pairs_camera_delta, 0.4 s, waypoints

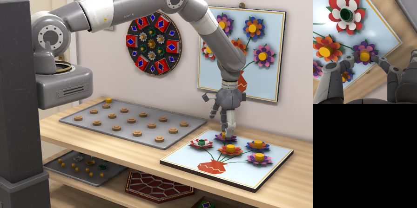R 270 102 1778, -1 94 35, -10 -35 93, 36, tips 0 -31 176, 30 124 157, 0 28 178, -30 125 157. Base. Camera 1527, 1 -95 -32

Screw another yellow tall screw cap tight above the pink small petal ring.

position x=-1 y=+1 z=+0 rotation rx=+0.0 ry=-9.9 rz=-3.4 grip=+1 thumb thumb_x=+0 thumb_y=+1 thumb_z=+0 index index_x=+0 index_y=+0 index_z=+1 middle middle_x=+0 middle_y=+0 middle_z=+0 ring ring_x=+0 ring_y=+0 ring_z=+0 | base forward=+0 left=+0 turn_left=+0.0
